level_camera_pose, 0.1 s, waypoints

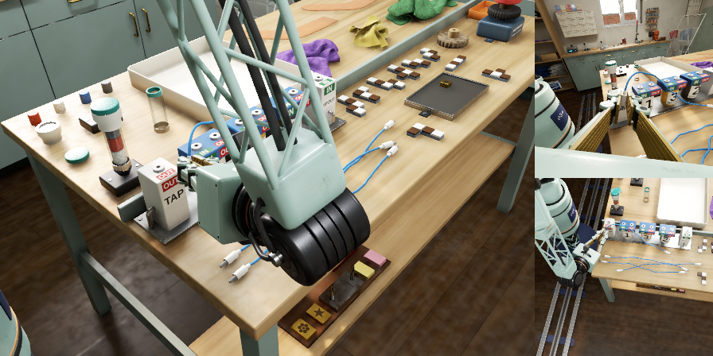R -141 453 620, -51 34 79, 86 23 45, 12. Camera 641, -3 61 79, 100 5 0
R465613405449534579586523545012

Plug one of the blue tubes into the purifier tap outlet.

R459615411438515577578514561001
